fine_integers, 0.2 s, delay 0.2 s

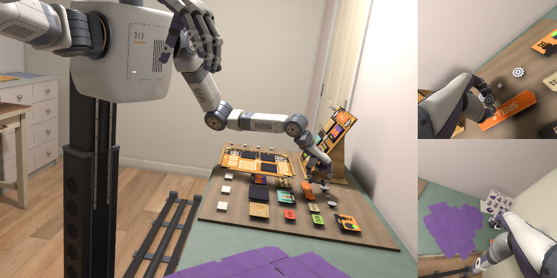R 478 -261 478, 0 0 -100, 100 0 0, 96, tips 15 -12 123, 21 106 124, 4 106 125, -13 107 122, -28 104 102. L 553 477 62, 0 0 -100, -89 -46 0, 29, tips 15 -25 124, 24 -70 125, 6 -69 125, -10 -40 65, -22 -39 58. Base. Camera 884 -794 517, -52 81 -26, 82 56 10
47820,-26076,47836,-22218,-22188,-10,9600,1496,-1208,12305,2111,10566,12424,396,10633,12532,-1254,10669,12162,-2815,10436,10223,55281,47704,6194,-26788,16322,-22,2932,1486,-2509,12423,2360,-6970,12529,623,-6912,12519,-950,-3987,6476,-2151,-3904,5834,0,0,0

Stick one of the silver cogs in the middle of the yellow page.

47808,-26059,47847,-22225,-22190,-16,9600,1492,-1200,12307,2112,10562,12425,393,10631,12533,-1256,10666,12164,-2816,10434,10224,45196,51195,6438,-26828,16361,20,2713,1536,-2582,12462,2359,-6968,12524,624,-6852,12496,-955,-3996,6512,-2129,-3904,5867,-1,15,-1
